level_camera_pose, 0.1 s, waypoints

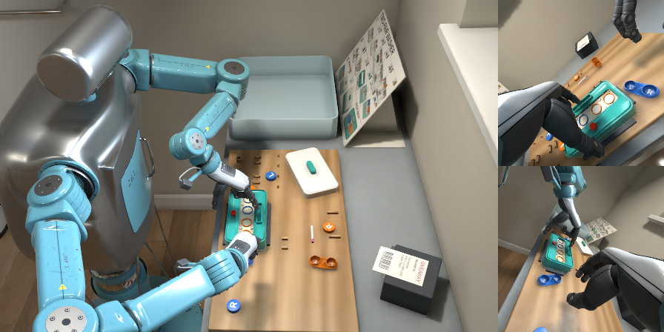R -61 937 691, 1 97 25, 47 -22 85, 34, tips 15 22 124, 21 71 125, 4 71 125. L -84 964 892, -2 100 0, -100 -2 4, 63, tips 15 6 124, 15 -101 125, 6 -44 74. Base. Camera 1067, -3 68 73, 100 5 0
R485734423501597525547478585034t500500500i500500500m500500500 L479741473498600500400498504063t500500500i500500500m500500500 B500500500

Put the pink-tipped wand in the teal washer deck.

Rt500500501m500499500 L493743471499600500400499505034t500479483i500522484m500501500
